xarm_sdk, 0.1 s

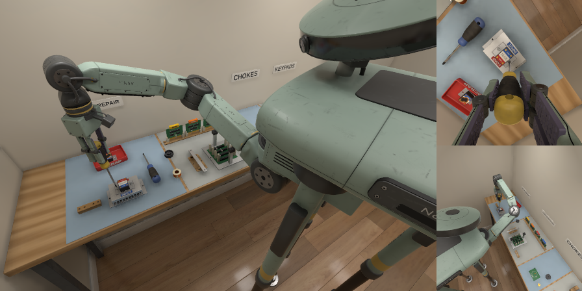R 642 337 214, 1 0 -100, -57 82 -1, 31. Base. Camera 66 419 637, 53 -56 -64, -71 -70 3
arm.set_servo_cartesian([642.1, 336.8, 213.8, -179.7, 0.3, -145.0])
arm.set_gripper_position(216)
base.move(0.0, 0.0, 0.0)

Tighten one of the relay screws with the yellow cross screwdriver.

arm.set_servo_cartesian([642.1, 336.4, 214.2, -179.7, 0.3, -145.0])
arm.set_gripper_position(0)
